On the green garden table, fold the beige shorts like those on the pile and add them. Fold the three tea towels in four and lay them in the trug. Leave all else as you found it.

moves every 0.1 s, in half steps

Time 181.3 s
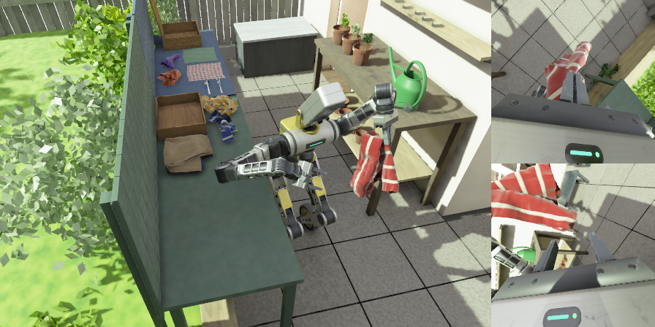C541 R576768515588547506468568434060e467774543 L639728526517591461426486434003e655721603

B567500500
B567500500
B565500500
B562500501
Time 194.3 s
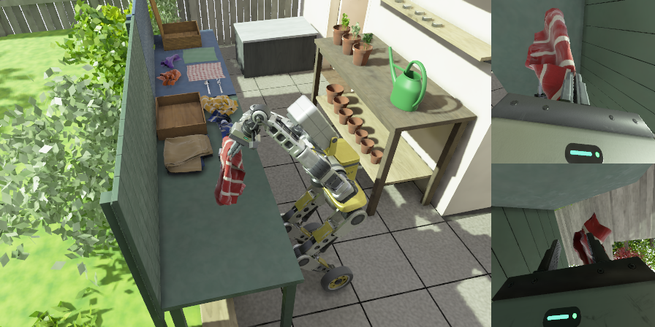C541 R467787554487527405599500487050e507779671 L476721511445584501416445507003e558722493

R488500495498496501500
hold
hold
hold
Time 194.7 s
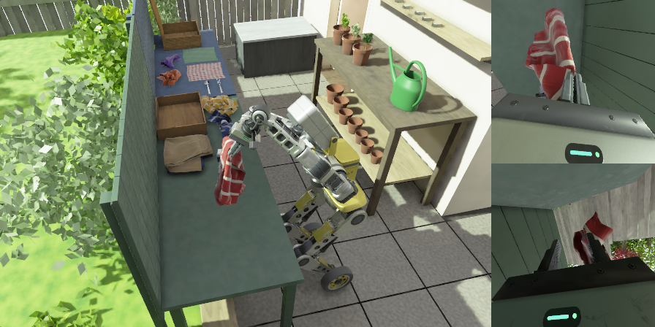C541 R467787554489526404599500488050e506780670 L476721511445584501416445507003e558722493

hold
hold
R492500493500496500490
R484498481500492500500
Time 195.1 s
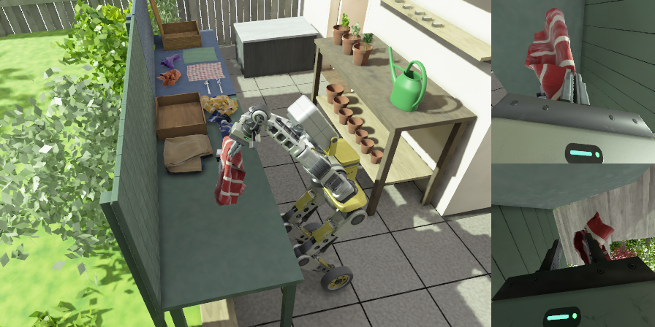C541 R465787553490526404599500490040e506781669 L476721511445584501416445507003e558722493

R477494469500486500500
R474492459498482501500
R478492453498482501500
R483490450500482500500
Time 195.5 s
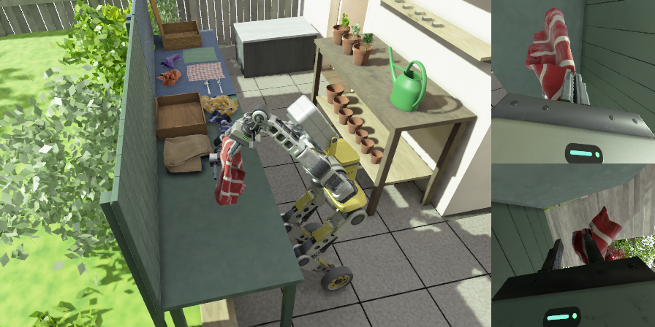C541 R461785544503526403600500503040e498783659 L476721511445584501416445507003e558722493

R489488447500484500500
R492488446499488498500
R497490445500490500500
R502488447500492500500
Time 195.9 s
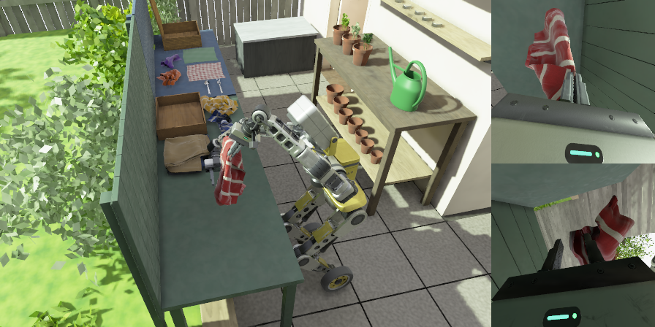C541 R459783532512526404599500513040e492784645 L476721511445584501416445507003e558722493

R505492457500494500500
R505494470500496500500
R502498486
hold
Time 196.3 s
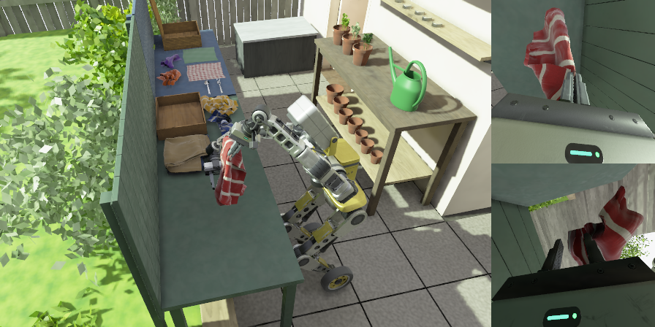C541 R460782527515526405599500515040e491783638 L476721511445584501416445507003e558722493

R500500500
hold
hold
hold
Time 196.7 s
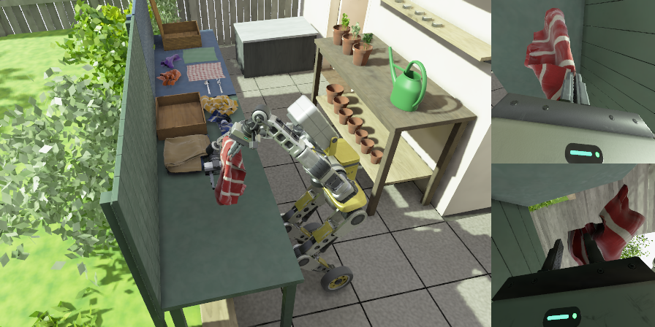C541 R460782527515526405599500515040e491783638 L476721511445584501416445507003e558722493

hold
hold
hold
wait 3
R501500493
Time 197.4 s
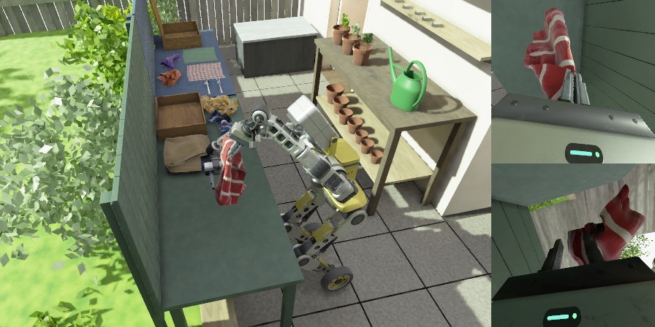C541 R460782527515526405599500515040e491783638 L476721511445584501416445507003e558722493

R502500483e496492488
R506502472498498501500e496494479
R508502467
R510502463
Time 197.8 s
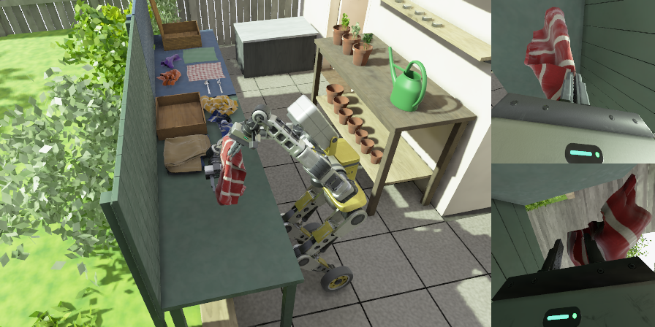C541 R462782520516525404599500516040e490782634 L476721511445584501416445507003e558722493

R509502466
R508500471
R505502479
R503502489
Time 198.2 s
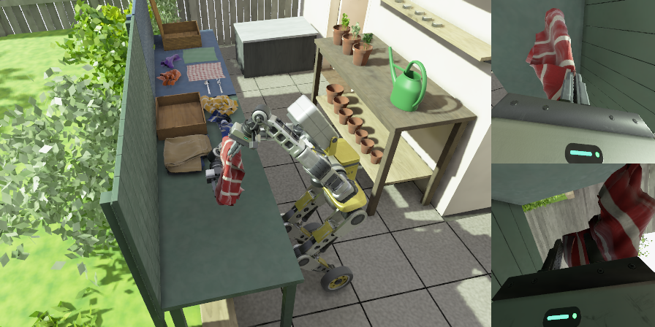C541 R463783515516525404599500516040e489782630 L476721511445584501416445506003e558722493

hold
hold
hold
hold
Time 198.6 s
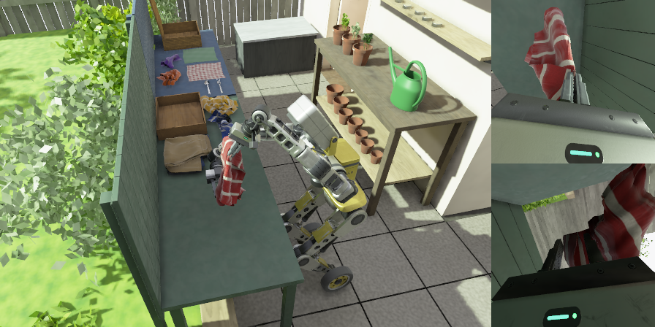C541 R463783515515525404599500516040e489782629 L476721511445584501416445507003e558722493

hold
hold
hold
hold
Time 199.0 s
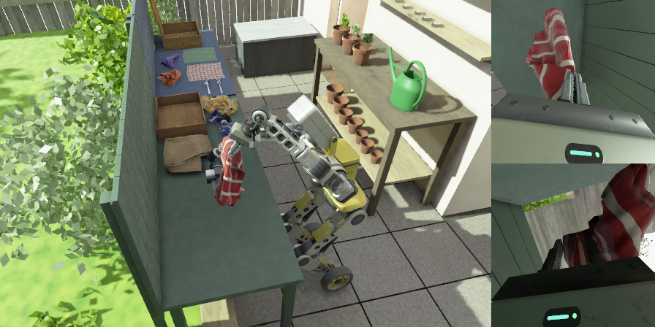C541 R463783515515525404599500516040e489782629 L476721511445584501416445507003e558722493

hold
hold
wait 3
R499500498501500502480
R500500496501500502460
